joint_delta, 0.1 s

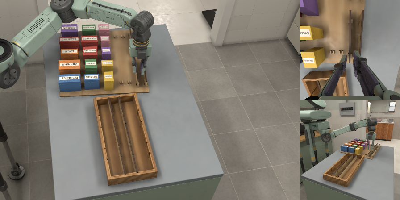R joints -43 107 80 85 -107 -101 50, 770 -20 972, 0 0 -100, 100 -9 0, 18. Torso joints 608. Base. Camera 462 -1129 2136, 21 61 -76, 97 -23 8

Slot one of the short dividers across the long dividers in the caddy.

R499499502504503502499500 B500500500
